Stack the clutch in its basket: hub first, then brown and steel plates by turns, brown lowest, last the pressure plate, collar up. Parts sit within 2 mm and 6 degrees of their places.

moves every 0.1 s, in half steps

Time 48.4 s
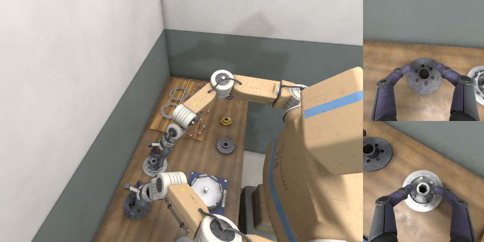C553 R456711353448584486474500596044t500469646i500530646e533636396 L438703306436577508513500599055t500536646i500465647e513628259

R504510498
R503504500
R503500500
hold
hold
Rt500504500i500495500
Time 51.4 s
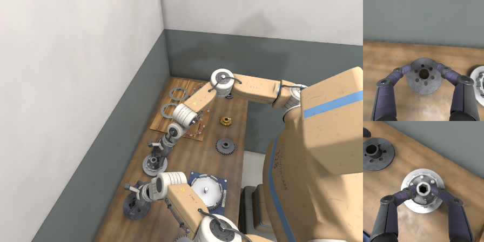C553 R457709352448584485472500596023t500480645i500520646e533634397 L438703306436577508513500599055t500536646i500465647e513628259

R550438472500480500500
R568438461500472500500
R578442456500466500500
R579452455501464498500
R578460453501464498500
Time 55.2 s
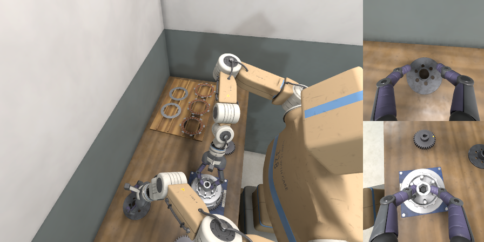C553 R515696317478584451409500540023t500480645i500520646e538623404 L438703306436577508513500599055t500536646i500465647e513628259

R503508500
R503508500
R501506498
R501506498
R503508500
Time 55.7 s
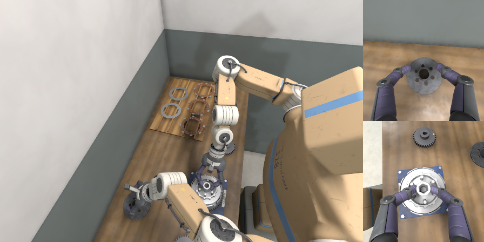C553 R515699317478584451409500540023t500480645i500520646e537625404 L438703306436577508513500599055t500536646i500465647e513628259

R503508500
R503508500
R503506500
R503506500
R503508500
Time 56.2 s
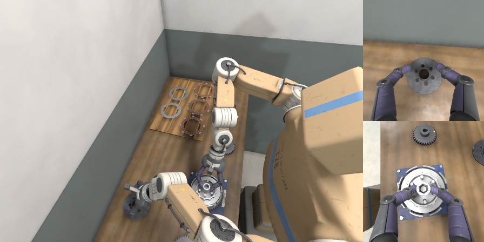C553 R515702317478584450409500540023t500480645i500520646e537627404 L438703306436577508513500599055t500536646i500465647e513628259

R503508500
R503506500
R503506500
R503506500
R503506500
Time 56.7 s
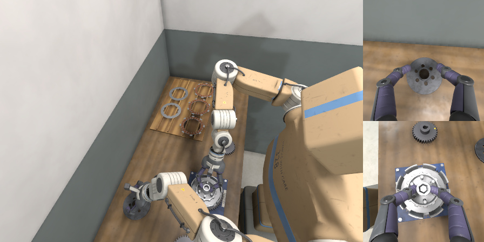C553 R515705317478584450409500540023t500480645i500520646e536629404 L438703306436577508513500599055t500536646i500465647e513628259

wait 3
Rt500511496i500483494
Rt500499500i500499500
Rt500498500i500502500
Rt500496500i500504500
Rt500490500i500511500
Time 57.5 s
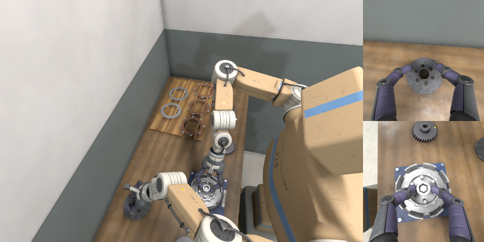C553 R515706318478584450409500540028t500477646i500522647e536630404 L438703306436577508513500599055t500536646i500465647e513628259

R501494498t500477500i500524499
R503478500500506500500t500469501i500532500
R502460504503514500500t500463500i500537500
R496454529504522498500t500463497i500535498
R493460554504530498500t500476496i500528495e522462530
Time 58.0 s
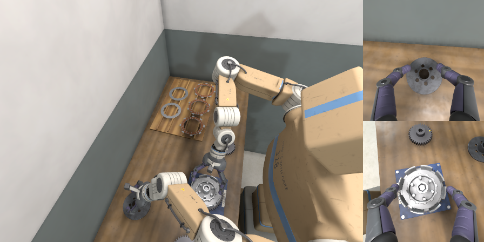C553 R515699320474585454412499548116t500432646i500565647e538624404 L438703306436577508513500599055t500536646i500465647e513628259

R490476573504536498500t500487496e525470538
R488492577505538497500t500494498e522482535
R488500575504538495500t500496498e521488531
R489500570504540495500t500497499
R490500566504538495500t500500499
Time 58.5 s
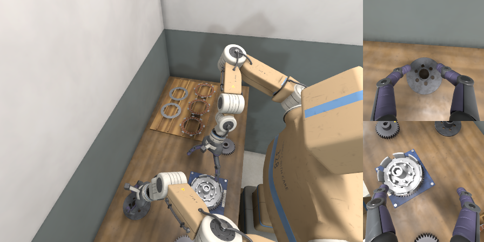C553 R511697340463587467434500575126t500417642i500581643e544618413 L438703306436577508513500599055t500536646i500465647e513628259

R492502564505538497500t500501500
R493502563505538497500
R494502561504538495500
R494502561502540494500
R496502557501540496500
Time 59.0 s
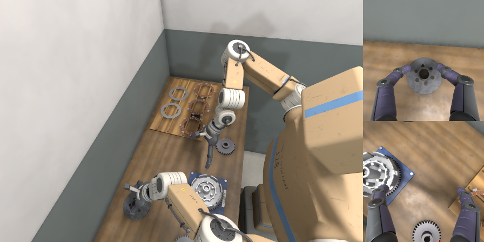C553 R508698358458589484464500593126t500418642i500581643e547617418 L438703306436577508513500599055t500536646i500465647e513628259

R497502556503540497500
R497504556504538495500
R497504556502538494500
R498504557501538496500e509494505
R500504555501538496500e510482501
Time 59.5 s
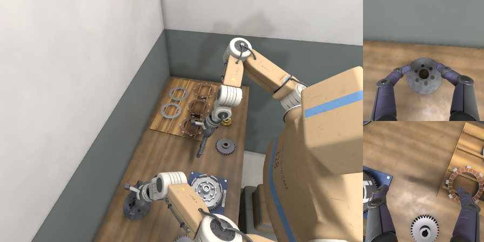C553 R507700374459591500499500600126t500418642i500581643e550616420 L438703306436577508513500599055t500536646i500465647e513628259

R501502554501538496500e508484499
R501502554500538494500e509494508
R501504557500540494500
R501504557500538494500
R502504555498538496500
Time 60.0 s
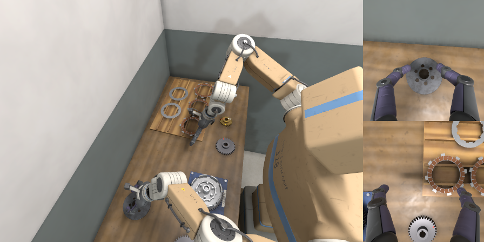C553 R507702388465593511531500595126t500418642i500581643e553614423 L438703306436577508513500599055t500536646i500465647e513628259

R504504556498540496500e509502511
R506502558498538496500e510490504
R506502558498538496500e510494506
R506502561498538496500
R509504563498538496500
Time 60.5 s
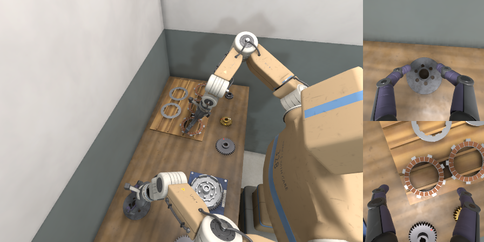C553 R508704406476595521565500576126t500418642i500581643e557614426 L438703306436577508513500599055t500536646i500465647e513628259

R507504565497538497500
R509504566497538497500
R512504569497540497500
R514506573497540497500 L503498497
R514506576497538497500
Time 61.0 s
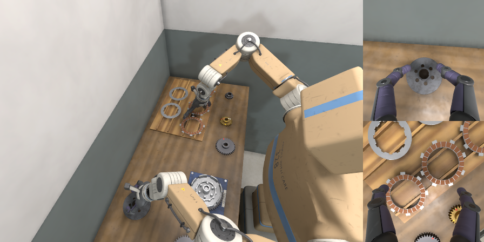C553 R510705422485596524586500552126t500418642i500581643e562618432 L438703306436577508513500599055t500536646i500465647e513628259

R512506574498536499500
R512508569498532499500
R511512560498526499500e503514508
R512518550500520500500e500514506
R506520529500512500500
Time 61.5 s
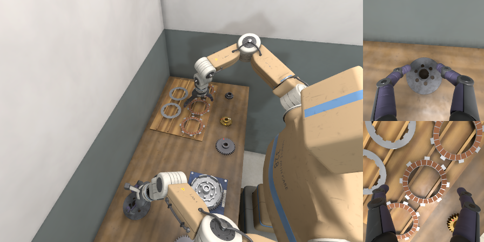C553 R513709441495597524597499525126t500418642i500581643e565622436 L438703306436577508513500599055t500536646i500465647e513628259

R504520511500506500500
R501510498
hold
hold
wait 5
R501494496
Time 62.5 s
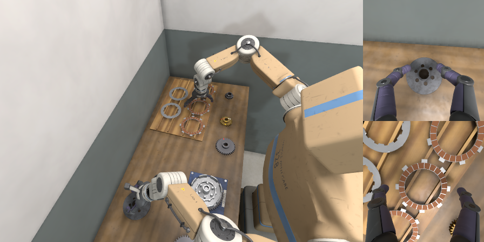C553 R513713444496597524598499521126t500418642i500581643e564623437 L438703306436577508513500599055t500536646i500465647e513628259

hold
R503496497
hold
hold
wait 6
R503508497
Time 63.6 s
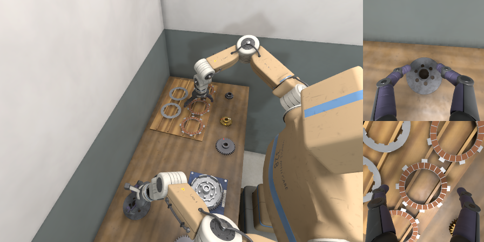C553 R513713444495597524598499521126t500418642i500581643e564623436 L438703306436577508513500599055t500536646i500465647e513628259

R503520497499502502500
R503524497
R503522497
R503516497
R503508497
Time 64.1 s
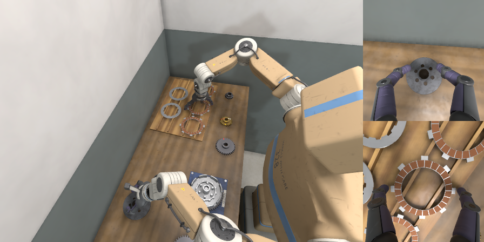C553 R513719443495597523598500520126t500418642i500581643e563626437 L438703306436577508513500599055t500536646i500465647e513628259

R503502497502500501500
hold
hold
hold
R501496498t500505503i500496503
hold
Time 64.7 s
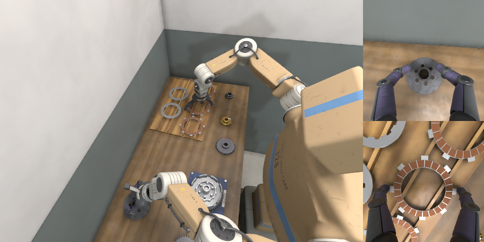C553 R513720443495597524598500520126t500420643i500580644e563627437 L438703306436577508513500599055t500536646i500465647e513628259

Rt500505503i500495503
Rt500503502i500493502
Rt500499499i500495502
Rt500503501i500491504
Rt500505502i500490504
Rt500507503i500489504
Rt500508503
hold
Rt500507503
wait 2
R504476493500498500500
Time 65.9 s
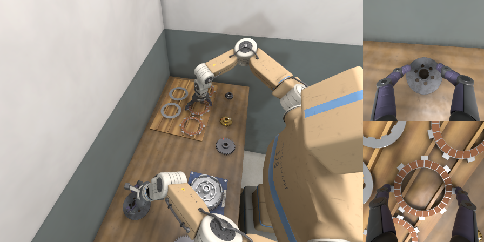C553 R513719443495597524598500520126t500422645i500576646e563627437 L438703306436577508513500599055t500536646i500465647e513628259

R504458483500496500500
R502452452500486500500
R503460420500474500500
R504470400501466498500
R505478396501464498500
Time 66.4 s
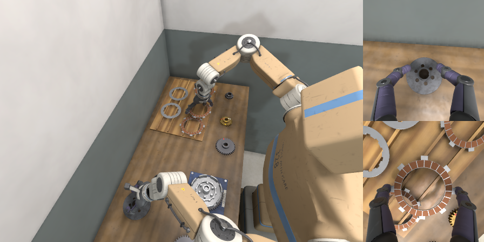C553 R513711432491597523594501533126t500423645i500576646e563621435 L438703306436577508513500599055t500536646i500465647e513628259

R503484396500462500500
R503486405498460499500
R504486410498460499500
R504486413498462499500
R504486413498460499500e472482465
